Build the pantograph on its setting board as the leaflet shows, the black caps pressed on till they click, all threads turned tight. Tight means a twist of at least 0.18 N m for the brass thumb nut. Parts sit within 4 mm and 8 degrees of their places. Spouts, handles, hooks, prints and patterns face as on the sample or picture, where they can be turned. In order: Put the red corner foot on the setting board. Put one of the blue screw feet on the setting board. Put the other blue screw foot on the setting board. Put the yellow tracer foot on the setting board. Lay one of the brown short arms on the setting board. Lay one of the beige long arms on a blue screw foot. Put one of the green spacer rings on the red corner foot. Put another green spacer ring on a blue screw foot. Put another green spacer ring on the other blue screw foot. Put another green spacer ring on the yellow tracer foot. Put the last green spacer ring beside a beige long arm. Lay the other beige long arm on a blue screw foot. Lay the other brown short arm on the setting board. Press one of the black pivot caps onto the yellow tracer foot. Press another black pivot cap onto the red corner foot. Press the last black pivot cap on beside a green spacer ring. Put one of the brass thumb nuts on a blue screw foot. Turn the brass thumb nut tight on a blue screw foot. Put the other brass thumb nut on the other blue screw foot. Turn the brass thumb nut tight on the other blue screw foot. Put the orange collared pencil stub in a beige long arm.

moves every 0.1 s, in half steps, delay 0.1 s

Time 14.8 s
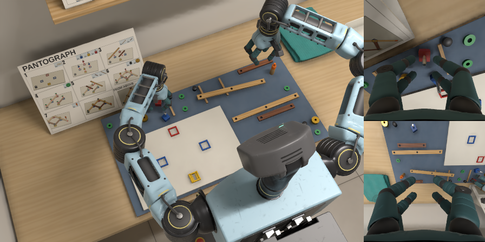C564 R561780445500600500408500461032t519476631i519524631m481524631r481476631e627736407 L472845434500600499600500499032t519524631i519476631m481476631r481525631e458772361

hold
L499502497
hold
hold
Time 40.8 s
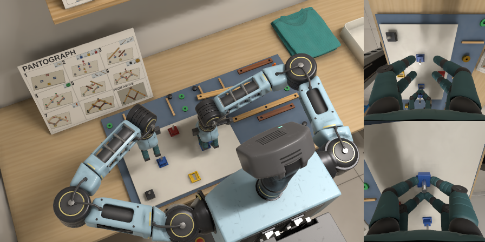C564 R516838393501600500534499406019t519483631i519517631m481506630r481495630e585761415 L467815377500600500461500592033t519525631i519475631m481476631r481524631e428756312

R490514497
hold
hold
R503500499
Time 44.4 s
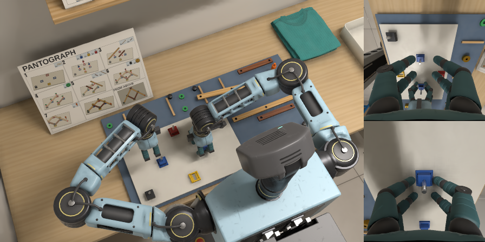C564 R512845392500600500539500408032t519476631i519524631m481523631r481477631e581765414 L467815377500600500461500592033t519525631i519475631m481476631r481524631e428756312

Rm500501500r500499500
R503496499
R503484499
R504466502 L504500500
R511440510 L515500501
R525418522 L530502502501500498500
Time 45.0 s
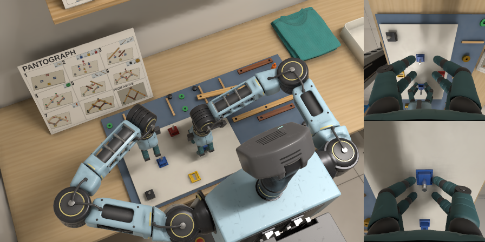C564 R512843392500600500539500408031t519476631i519524631m481523631r481477631e581764414 L467815377500600500461500592033t519525631i519475631m481476631r481524631e428756312

R548412547 L560506505502500496500
R571420567 L589510509503500495500
R589440585 L617514512503500495500
R601460598 L633516515504500493500
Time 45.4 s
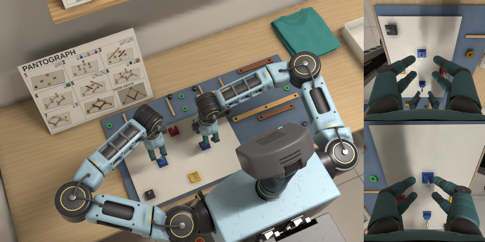C564 R518830398500600500540500408031t519476631i519524631m481523631r481477631e590757416 L474816378502600501461500592033t519525631i519475631m481476631r481524631e429756316

R609472604 L640516515504500493500
R612478608 L643516514504500491500e549490607
R612482608 L643516514504500491500
R612482608 L645518515503500490500
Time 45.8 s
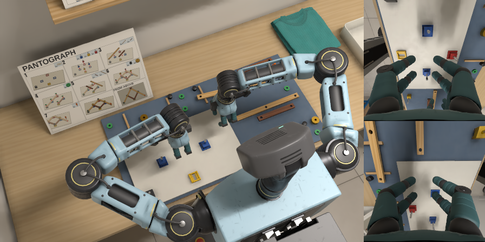C564 R534824414499600500539500408031t519476631i519524631m481523631r481477631e609756417 L495819381504600502461500592033t519525631i519475631m481476631r481524631e434754332

R612484608 L645518515503500490500
R612484608e581500476 L645518515503500490500
R612484608 L645518515504500491500
R610482607 L643518514504500491500
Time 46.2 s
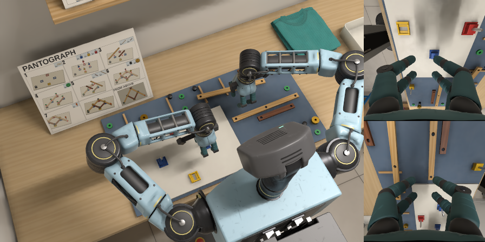C564 R551822431500600500540500408031t519476631i519524631m481523631r481477631e625756414 L518822383508600503461500592033t519525631i519475631m481476631r481524631e445754349

R610482607 L643516514504500491500
R610482607 L643516514504500491500e608514570
R610482607 L642516516505500489500e611514560
R608482606 L640518515504500491500e615516551
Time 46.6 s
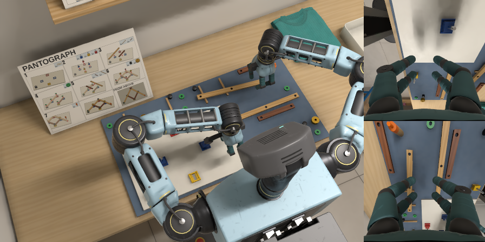C564 R569819449499600499540500408031t519476631i519524631m481523631r481477631e635757410 L541825386512599505461500592033t519525631i519475631m481476631r481524631e462756363

R604482604 L636518515504500491500
R597482596 L630518514504500491500
R578486577 L615520511504500491500
R555490555 L596522510
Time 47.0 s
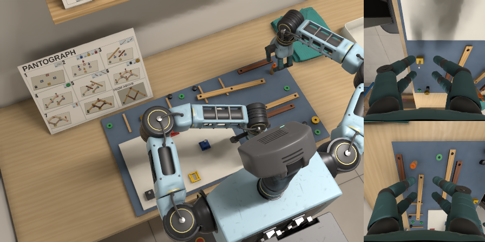C564 R585817465499600499540500408031t519476631i519524631m481523631r481477631e637758409 L563828388516599506461500592033t519525631i519475631m481476631r481524631e480759370

R531492531 L564524506
L535522502
L513516500
hold
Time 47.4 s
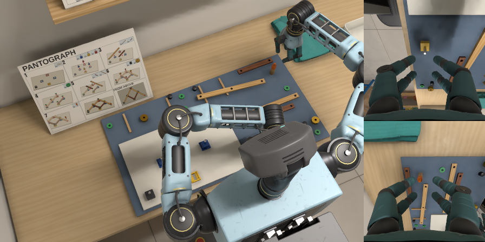C564 R593816473500600500540500408031t519476631i519524631m481523631r481477631e636758409 L575832390518598507461501592033t519525631i519475631m481476631r481524631e491762372

hold
L498500499501500498500
hold
hold
